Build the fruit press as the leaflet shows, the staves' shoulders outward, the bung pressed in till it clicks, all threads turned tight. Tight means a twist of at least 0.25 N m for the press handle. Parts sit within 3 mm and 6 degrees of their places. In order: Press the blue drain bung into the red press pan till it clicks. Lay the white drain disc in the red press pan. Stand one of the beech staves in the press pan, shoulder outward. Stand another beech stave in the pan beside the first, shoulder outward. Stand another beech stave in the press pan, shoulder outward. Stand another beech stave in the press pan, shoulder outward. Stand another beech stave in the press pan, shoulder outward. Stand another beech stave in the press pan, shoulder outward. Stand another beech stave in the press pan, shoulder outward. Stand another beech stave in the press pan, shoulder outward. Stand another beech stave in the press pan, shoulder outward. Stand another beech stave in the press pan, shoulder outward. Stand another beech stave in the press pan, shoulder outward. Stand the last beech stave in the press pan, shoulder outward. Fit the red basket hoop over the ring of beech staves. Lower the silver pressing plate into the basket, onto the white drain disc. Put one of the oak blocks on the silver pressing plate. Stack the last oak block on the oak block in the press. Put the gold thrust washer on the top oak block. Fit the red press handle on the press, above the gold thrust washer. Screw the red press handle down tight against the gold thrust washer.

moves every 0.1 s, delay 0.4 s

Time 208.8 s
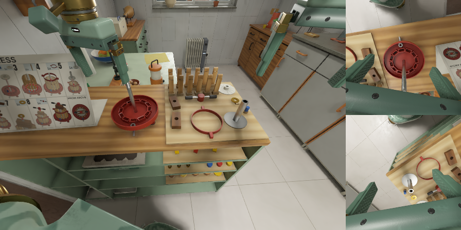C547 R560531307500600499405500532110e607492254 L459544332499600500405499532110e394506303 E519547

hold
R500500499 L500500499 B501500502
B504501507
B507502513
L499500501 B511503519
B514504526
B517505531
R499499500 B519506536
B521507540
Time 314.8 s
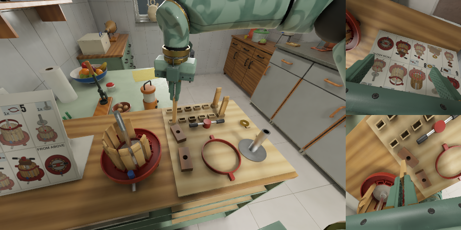C544 R503563339499600500599501485006e573501315 L398545281495599516403499474110e369519213 E484543

R483514481
R490517489
R496514495500500500500
R499509498
R500505499
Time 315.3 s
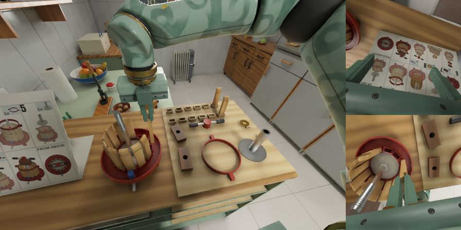C544 R485567320498600499598502520006e558501316 L398545281495599516403499474110e369519213 E484543

hold
hold
hold
R500500500
R500502501
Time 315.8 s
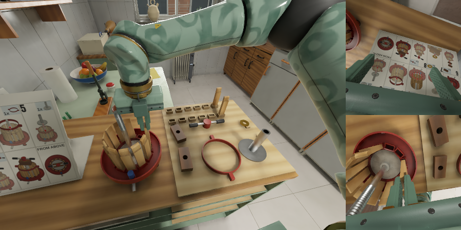C544 R483572318498600498598502520006e555504317 L398545281495599516403499474110e369519213 E484543

R500504501
R500504500
R501505499
R501506499
R500505499
R500505500
R500505500
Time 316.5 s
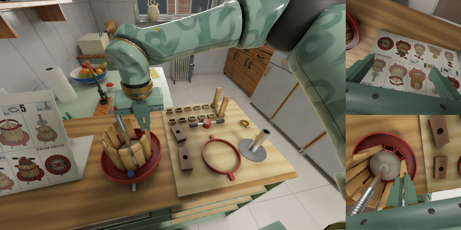C544 R482574318499600498598502520006e555505318 L398545281495599516403499474110e369519213 E484543

R500504499501500500516
hold
R500501500
hold
hold
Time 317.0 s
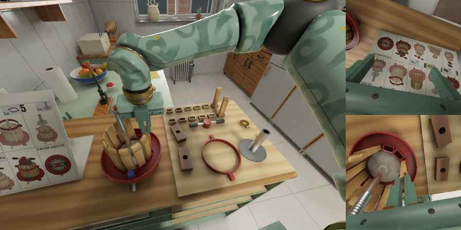C544 R483577318498600498598502520006e554507319 L398545281495599516403499474110e369519213 E484543

hold
hold
R501491499499499500500
R502482500499500500500
R508479505500504500500
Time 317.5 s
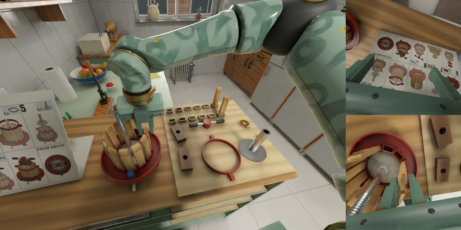C544 R483578318499600499598502520022e554507319 L398545281495599516403499474110e369519213 E484543

R517481511500508500500
R531484520500515500500e529489495
R543487527500522499503
R549490531500527499500
R551494533500531499500
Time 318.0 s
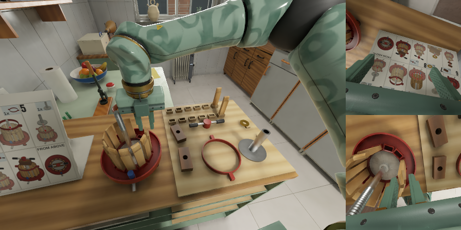C544 R484572319498600499598502518022e557504318 L398545281495599516403499474110e369519213 E484543

R552496533500534499500
R553498534500535499500
R553500534500536499500
R553501534500536499503
R553503534500535499500
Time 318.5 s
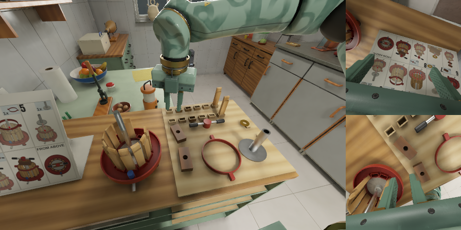C544 R507565334498600499597501475025e577501314 L398544281495599516403499474110e369519213 E484543

R553504534500534499500
R552506534500530499500
R549509532500526499500
R542511527500519499500e508508499
R533512521500512499500e504507501
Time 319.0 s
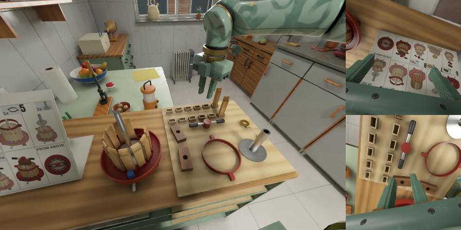C544 R536565352499600499560500420028e595505310 L398544281495599516403499474110e369519213 E484543

R523515515500507499500e503511503
R515517510e503514504
R507514505501500499500e503510502
R502509501e502506501
R500504499
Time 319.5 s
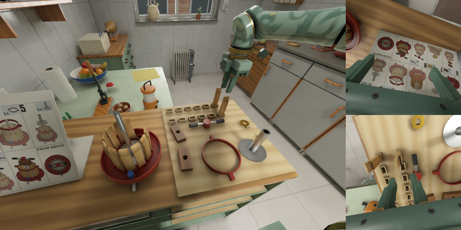C544 R560571368499600499521499402028e601511309 L398545281495599516403499474110e369519213 E484543

hold
hold
hold
R500509499
R500518499
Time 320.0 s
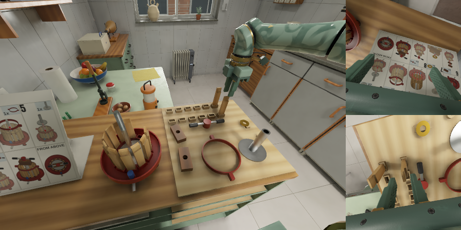C544 R564577370500600499519499402028e603515310 L398545281495599516403499474110e369519213 E484543

R500518499
R500512499
R501505499
hold
R500500500
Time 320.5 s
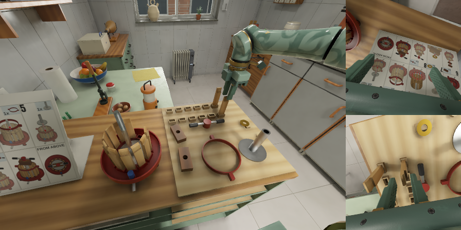C544 R564582370500600499519499402028e603517310 L398545281495599516403499474110e369519213 E484543

R500500500500500500472
hold
hold
hold
hold
hold
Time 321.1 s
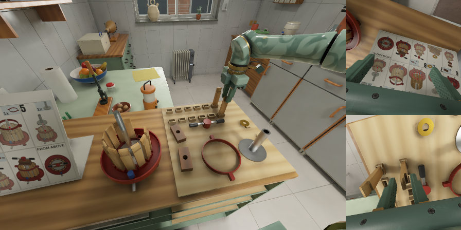C544 R564584370500600499519499402011e603519311 L398545281495599516403499474110e369519213 E484543

R500490499
R499482499
R496478498500496500500
R490477495500490500500
R477477489500481500500
R464478484500472500500
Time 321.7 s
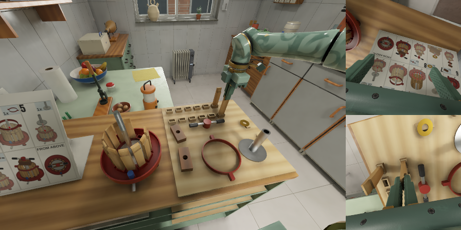C544 R564582370500600499519499402006e603518310 L398545281495599516403499474110e369519213 E484543

R455481480500464500500
R450484477500458500500
R451488477500455500500
R452490478500455501500
R454492479500455501500
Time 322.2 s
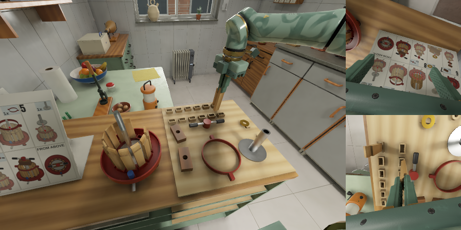C544 R551570365500600500552500415006e600511310 L398545281495599516403499474110e369519213 E484543

R455494480500455501500e472489505
R454496479500454501500e470491505
R454496479500454501500
R453498479499455501500
R451499478499455501500
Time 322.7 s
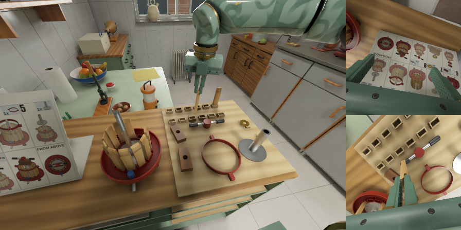C544 R525564353500600500599500485006e587505314 L398545281495599516403499474110e369519213 E484543

R449501476500456501500
R448502476500458501500
R453503479500465501500
R460505482500474501500
R469507486500485501500
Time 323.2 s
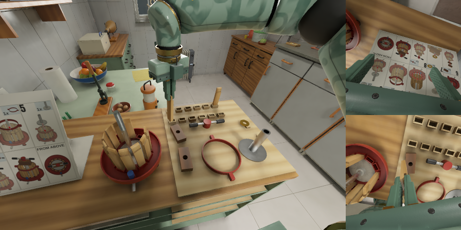C544 R498563341500600498575502566006e568502316 L398545281495599516403499474110e369519213 E484543

R477509489500493501500
R484512493500497501500
R491515496
R496513498
R499509499
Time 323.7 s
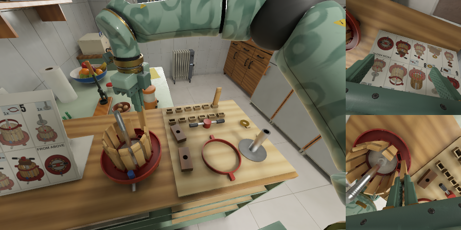C544 R475567331500600497532503595006e545505316 L398545281495599516403499474110e369519213 E484543

hold
R501501500
hold
hold
hold
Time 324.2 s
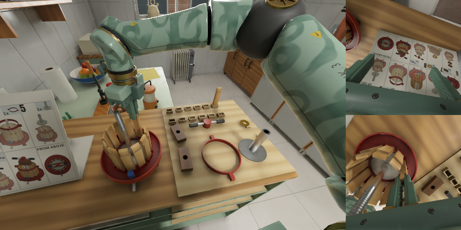C544 R472573330500600497531503595006e543508317 L398545281495599516403499474110e369519213 E484543

R501501500
R501502500
R501504500
R500505499
R500505499
R500505499
R501505500
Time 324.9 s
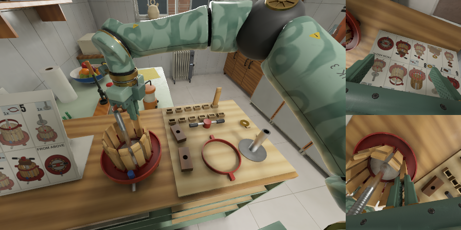C544 R472573330500600497532503595006e543509317 L398545281495599516403499474110e369519213 E484543

R501505500
R500505499500500500516
R500503499
hold
hold
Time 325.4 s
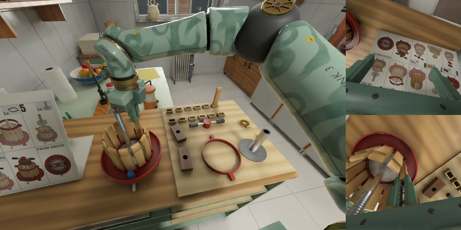C544 R472577330500600497531503595006e543510318 L398545281495599516403499474110e369519213 E484543

hold
hold
R500500500
R500497500
R501490500
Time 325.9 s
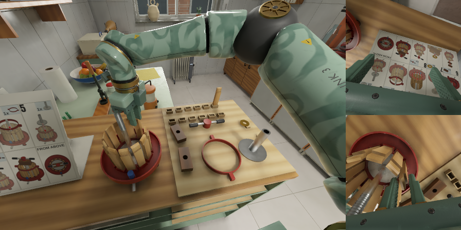C544 R472578330500600497531503595022e543511318 L398545281495599516403499474110e369519213 E484543

R502483501500501500500
R507481504500505500500
R515482509501511500500
R528485518501520500500
R539488526500528500500
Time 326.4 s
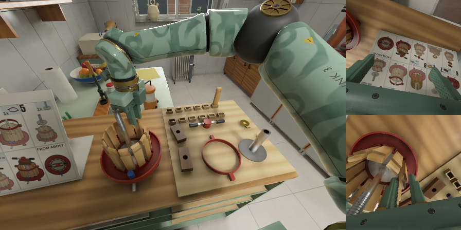C544 R472576330500600497532503595022e543510318 L398545281495599516403499474110e369519213 E484543

R545491530499536499500
R547493531500542499503
R546495531500544499500
R545496530500545499500
R544498529500545499500
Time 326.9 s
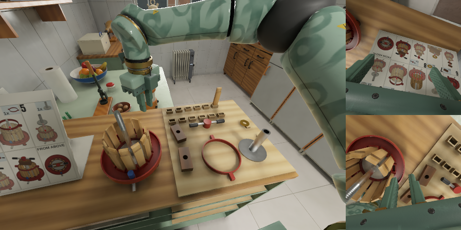C544 R484567338499600498558502581022e554505318 L398545281495599516403499474110e369519213 E484543

R543499528501545499500
R543500528500545499500
R543500528500545499500
R544501529500545499500
R545502530500544499503
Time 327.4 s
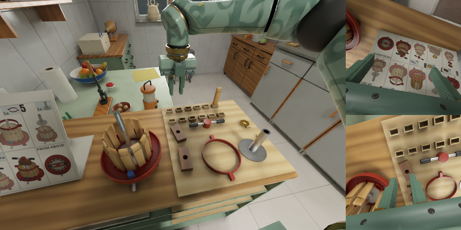C544 R509565355499600499599501510025e571505318 L398545281495599516403499474110e369519213 E484543

R547505531500543499500e509506500
R547506531500541499500
R544507529500534500500
R538508525501526500500
R530509519501516499500
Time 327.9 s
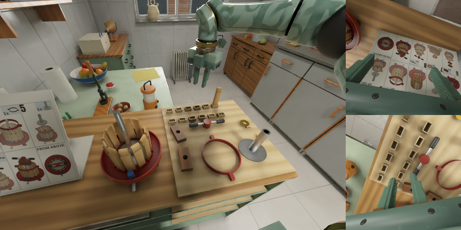C544 R533566371500600499572499430028e581509317 L398545281495599516403499474110e369519213 E484543

R521510514500508499500
R514513510500503499500
R509515507
R505512503501500500500
R501507501
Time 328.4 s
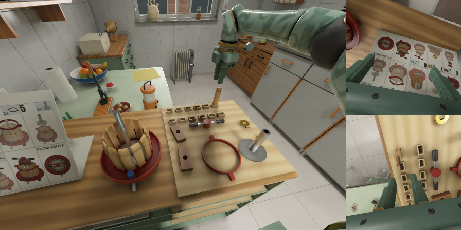C544 R556570386500600499521499402028e583514319 L398545281495599516403499474110e369519213 E484543

R500503500
hold
hold
R500499499
hold
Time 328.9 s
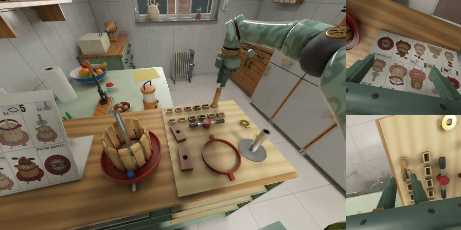C544 R561577389500600499518499402028e582519320 L398545281495599516403499474110e369519213 E484543

hold
R500509500
R499517499
R500517499
R501512500
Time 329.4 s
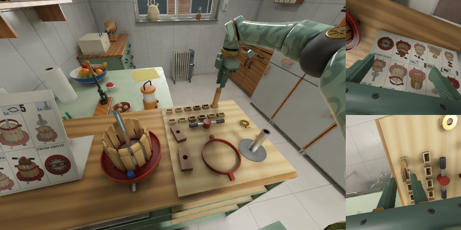C544 R560577389500600499518499402028e582519320 L398545281495599516403499474110e369519213 E484543

R500506499
hold
hold
R500499500500500500472
hold
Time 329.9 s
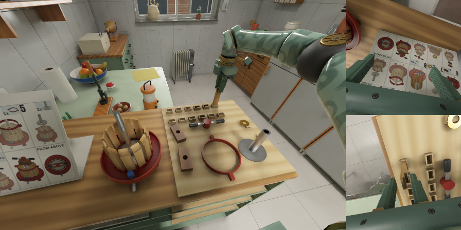C544 R560584389500600499518499402028e583522321 L398545281495599516403499474110e369519213 E484543

hold
hold
hold
hold
R501490499
R500481499500499500500
